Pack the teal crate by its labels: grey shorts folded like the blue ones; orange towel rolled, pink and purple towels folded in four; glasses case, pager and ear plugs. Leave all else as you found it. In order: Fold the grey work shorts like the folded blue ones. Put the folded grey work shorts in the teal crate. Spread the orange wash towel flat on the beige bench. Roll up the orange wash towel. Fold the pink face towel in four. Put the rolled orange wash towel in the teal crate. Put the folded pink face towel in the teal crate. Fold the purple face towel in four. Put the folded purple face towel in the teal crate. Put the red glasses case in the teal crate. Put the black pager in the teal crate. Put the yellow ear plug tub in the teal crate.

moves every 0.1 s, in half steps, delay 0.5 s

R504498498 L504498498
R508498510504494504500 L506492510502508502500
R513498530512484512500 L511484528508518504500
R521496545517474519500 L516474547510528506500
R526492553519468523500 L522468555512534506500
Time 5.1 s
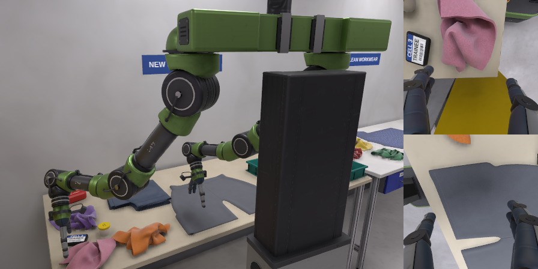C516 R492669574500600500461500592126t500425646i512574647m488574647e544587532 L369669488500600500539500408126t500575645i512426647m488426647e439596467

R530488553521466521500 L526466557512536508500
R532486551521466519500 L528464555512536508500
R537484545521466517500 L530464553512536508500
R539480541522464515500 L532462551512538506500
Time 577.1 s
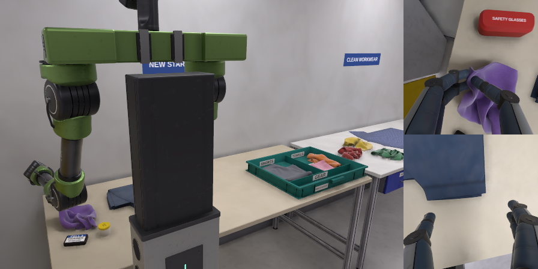C516 R441662606510599511586486549126t500425646i512574646m488574647e490621533 L323674572483594529578495562000t500509642i512491645m488493644e380617484

L530410495520504513500
L530408495520502513500
L530408495520502513500m500510496
L530408495520502513500
L530408495520504513500
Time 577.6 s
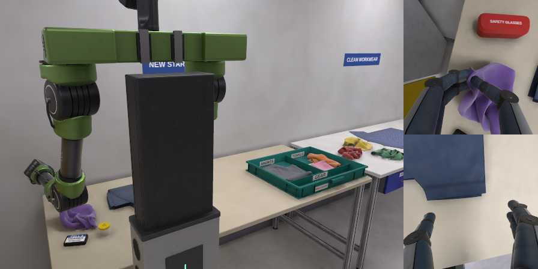C516 R441662606510599511586486549126t500425646i512574646m488574647e490621533 L324670572481593532578494562000t500508642i512490645m488493644e382617482

L528412495518504513500
L524414495516502511500
L524416495514502510500
L522416495514502510500
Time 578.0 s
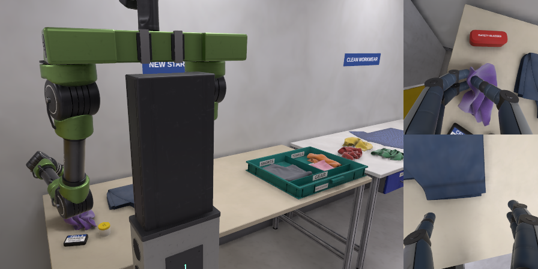C516 R441662606510599511586486549126t500425646i512574646m488574647e490621533 L328656572475587542580493560000t500508642i512490645m488493644e388620477

L522418495514502510500
L522420495514502508500
L522420495514502508500
L522418495514502508500
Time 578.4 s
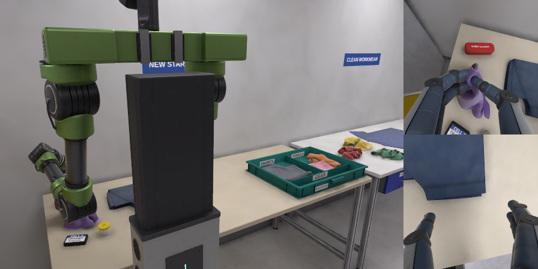C516 R441662606510599511586486549126t500425646i512574646m488574647e490621533 L333639571470580552581493558000t500508642i512490645m488493644e393621472

L520418495514502510500
L520422495512502508500
L514444494510502506500
L508466496
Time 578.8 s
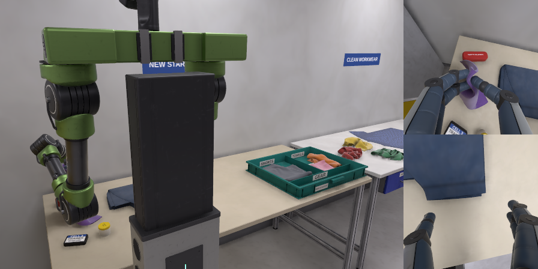C516 R441662606510599511586486549126t500425646i512574646m488574647e490621533 L336628571467575557582493557000t500508642i512490645m488493644e394622471

hold
L502494498
hold
hold
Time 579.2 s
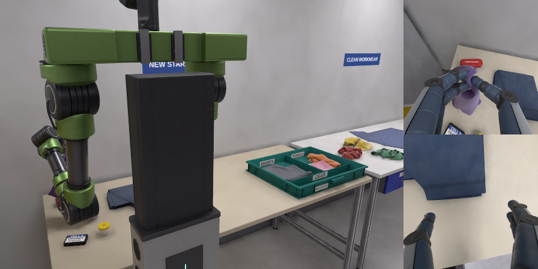C516 R441662606510599511586486549126t500425646i512574646m488574647e490621533 L339613570463568563583493556000t500508642i512490645m488493644e395622471

hold
hold
R502492498e498494502 L502492498e498494502
R502478498e498480502 L502480498e498480502
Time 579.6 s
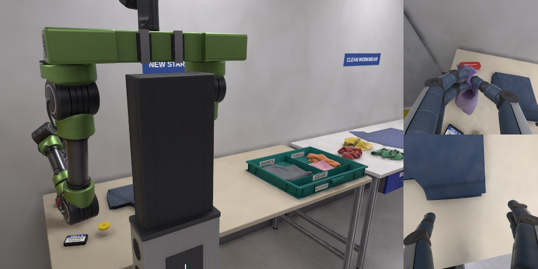C516 R441662606510599511586486549126t500425646i512574646m488574647e490621533 L340611570463567564583493555000t500508642i512490645m488493644e395622471

R502460498e498464502 L502460498e498464504
R500444498e498452504 L502442498e496452506
R500436498e498446504 L502436498e494446508
R500436498e498444504 L500436498e496444506
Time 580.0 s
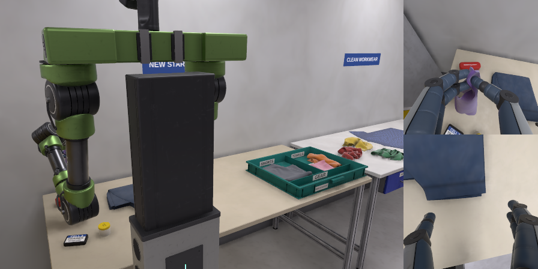C516 R441662606510599511586486549126t500425646i512574646m488574647e490621533 L340611570463567565583493555000t500508642i512490645m488493644e395622471

R502442500e498444504 L500442498e498444504
R502446500e498444502 L500444498e498444502
R502448498e500444502 L502448498e500444500
R502454498e500444500 L502456496e504446496
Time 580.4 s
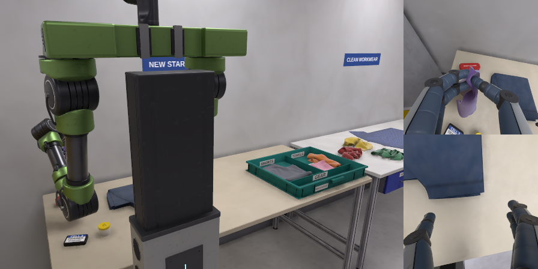C516 R441656606510599511586486549126t500425646i512574646m488574647e490614533 L340604570463567565583493555000t500508642i512490645m488493644e394615471

Re500460500 L502472496e504460496
hold
L502494498
hold
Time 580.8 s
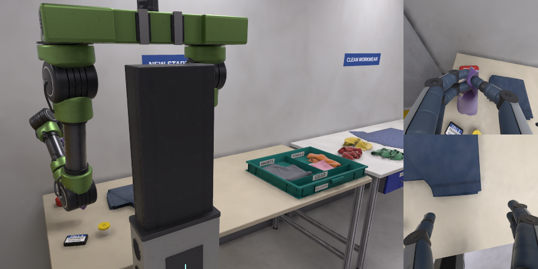C516 R441648606510599511586486549126t500425646i512574646m488574647e490607534 L340596570463567565583493555000t500508642i512490645m488493644e394608472

hold
hold
hold
hold
